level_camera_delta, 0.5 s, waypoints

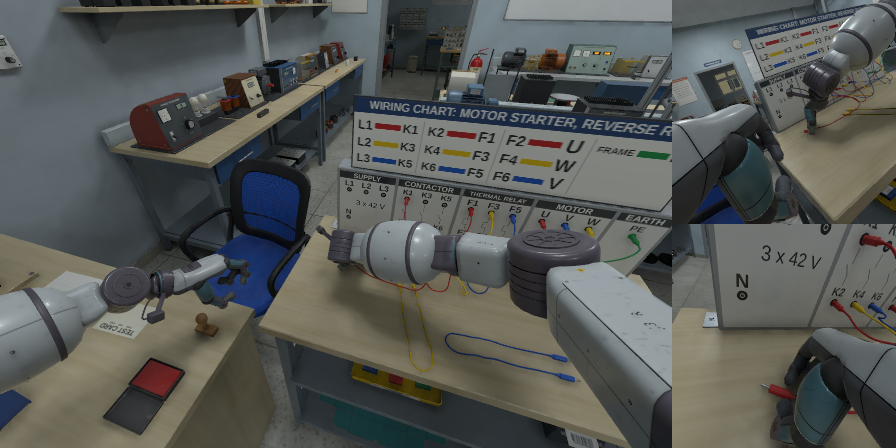R 52 722 702, -21 95 23, 76 1 64, 12, tips 24 36 133, 26 81 135, 9 55 93. L -257 602 488, 45 87 19, -52 43 -74, 13, tips 24 -35 133, 26 -82 136, 9 -55 93. Base. Head 0 38. Camera 1520, 0 62 79, 100 0 0

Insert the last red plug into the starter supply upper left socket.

R500501500500500500494t500504500i500495500m500500500 L500501500500500500499t500500500m500500499 B500500500
